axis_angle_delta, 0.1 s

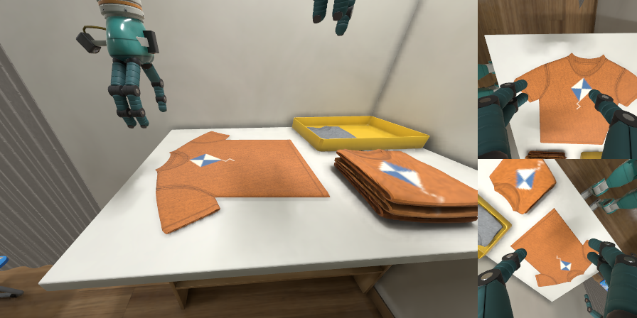R 504 -144 1124, 0 1 -100, -81 59 1, 95, tips 0 -57 146, 12 55 147, -12 55 147. L 536 184 979, 1 -1 -100, 100 0 1, 95, tips 0 58 146, 12 -54 146, -12 -54 146. Base. Head 0 30. Camera 199 0 1059, 87 0 -50, 0 -100 0

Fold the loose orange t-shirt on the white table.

right position: 0.8 -1.3 -3.1; rotation: 0.00 -0.06 1.00 8.5; gripper: 8.8; thumb: 0.0 0.2 0.0; index: 0.0 -0.5 0.0; middle: 0.0 -0.5 0.0
left position: 0.3 -0.1 -1.3; rotation: -0.29 -0.96 -0.03 0.1; gripper: 8.7; thumb: 0.0 -0.3 0.0; index: 0.0 0.4 0.0; middle: 0.0 0.4 0.0
